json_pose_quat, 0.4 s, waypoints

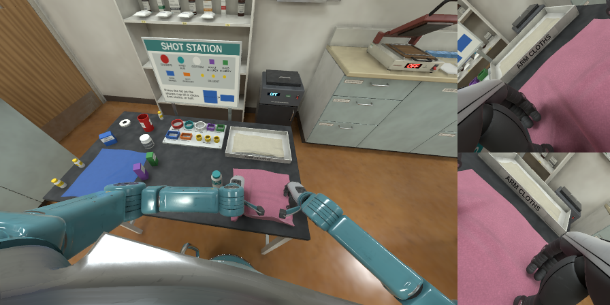R 401 -161 20, 0 -1 -100, 100 10 0, 35, tips 15 22 124, 21 72 126, 4 72 125. L 383 39 20, 0 0 -100, -100 -9 0, 36, tips 15 -21 124, 21 -72 125, 4 -72 125. Base. Camera 125 17 608, 61 14 -78, 22 -98 0
{"right": {"position": [0.401, -0.161, 0.020], "rotation": [0.002, 0.672, 0.740, -0.003], "gripper": 0.035, "thumb": [0.015, 0.022, 0.124], "index": [0.021, 0.072, 0.126], "middle": [0.004, 0.072, 0.125]}, "left": {"position": [0.383, 0.039, 0.020], "rotation": [0.000, -0.739, 0.673, 0.003], "gripper": 0.036, "thumb": [0.015, -0.021, 0.124], "index": [0.021, -0.072, 0.125], "middle": [0.004, -0.072, 0.125]}, "base": [0.000, 0.000, 0.000]}

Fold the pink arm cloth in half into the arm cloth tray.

{"right": {"position": [0.402, -0.161, 0.017]}, "left": {"position": [0.383, 0.039, 0.016]}}
